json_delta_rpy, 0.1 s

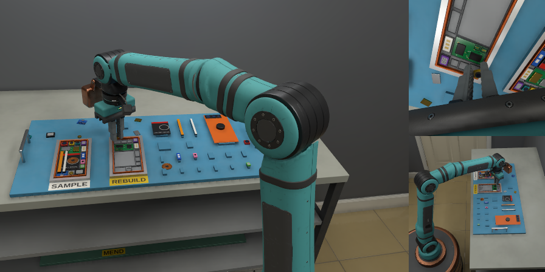R 595 405 52, 0 0 -100, -62 78 0, 13. Camera -384 334 710, 82 -17 -55, -15 -99 8

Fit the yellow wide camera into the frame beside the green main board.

{"arm": {"position": {"x": 1.7, "y": -4.2, "z": -1.1}, "rotation": {"roll": -0.2, "pitch": -0.1, "yaw": -7.3}, "grip": 0.10}}
